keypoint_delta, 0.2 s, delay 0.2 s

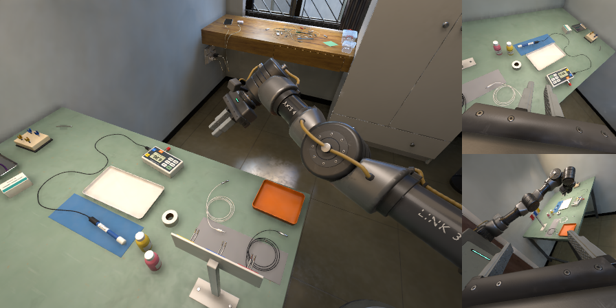R 632 270 447, -92 22 -31, -22 34 91, 110. L -39 432 514, -72 66 -23, -33 -3 94, 22. Camera 675, 1 72 69, 100 -2 0

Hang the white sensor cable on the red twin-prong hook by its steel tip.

R500500500 L536528517509503466522501472
